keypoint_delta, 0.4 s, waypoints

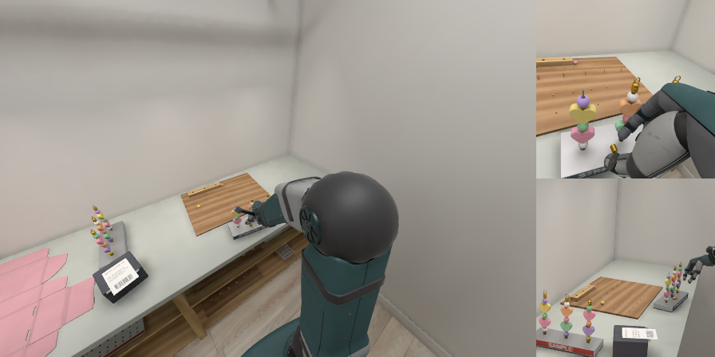R -81 571 522, -48 87 13, 24 -1 97, 12, tips 15 28 124, 15 66 126, 6 43 75. Base. Camera 717, 0 57 82, 100 0 0

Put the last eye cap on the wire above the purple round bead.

R547597494446444560468446561t501501500i500500500m500500500
